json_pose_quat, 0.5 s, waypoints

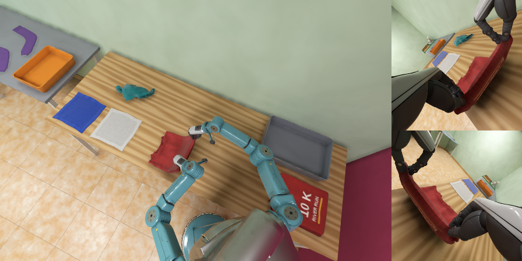R 641 -128 190, 0 0 -100, 65 76 0, 0, tips 15 36 126, 22 50 126, 4 51 126. L 524 26 188, 0 0 -100, -93 -37 0, 0, tips 15 -36 124, 21 -51 126, 5 -52 126. Base. Camera 243 175 1296, 35 -27 -90, -47 -88 8
{"right": {"position": [0.641, -0.128, 0.190], "rotation": [0.002, 0.347, 0.938, 0.000], "gripper": 0.000, "thumb": [0.015, 0.036, 0.126], "index": [0.022, 0.050, 0.126], "middle": [0.004, 0.051, 0.126]}, "left": {"position": [0.524, 0.026, 0.188], "rotation": [0.001, -0.827, 0.563, 0.000], "gripper": 0.000, "thumb": [0.015, -0.036, 0.124], "index": [0.021, -0.051, 0.126], "middle": [0.005, -0.052, 0.126]}, "base": [0.000, 0.000, 0.000]}

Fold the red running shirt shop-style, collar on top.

{"right": {"position": [0.643, -0.129, 0.235], "rotation": [0.003, 0.347, 0.938, 0.000], "thumb": [0.018, 0.070, 0.110], "index": [0.018, 0.028, 0.115], "middle": [0.005, 0.041, 0.120]}, "left": {"position": [0.524, 0.026, 0.233], "rotation": [0.001, -0.826, 0.563, 0.000], "thumb": [0.018, -0.064, 0.112], "index": [0.019, -0.032, 0.117], "middle": [0.005, -0.042, 0.120]}}
